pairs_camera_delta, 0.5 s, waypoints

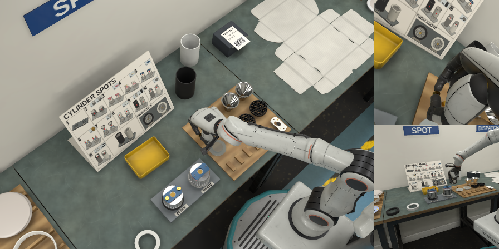R 53 45 1666, -4 43 90, -58 -74 33, 0, tips 24 51 155, 26 81 157, 9 64 91, -14 60 82, -31 59 74. Base. Camera 1566, 4 -45 -89

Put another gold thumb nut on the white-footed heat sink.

position x=-11 y=+57 z=-68 rotation rx=+0.7 ry=-14.7 rz=-29.5 grip=-1 thumb thumb_x=+0 thumb_y=+3 thumb_z=-1 index index_x=+0 index_y=-3 index_z=-2 middle middle_x=+0 middle_y=+0 middle_z=+0 ring ring_x=+0 ring_y=+0 ring_z=+0 little little_x=+0 little_y=+0 little_z=+0
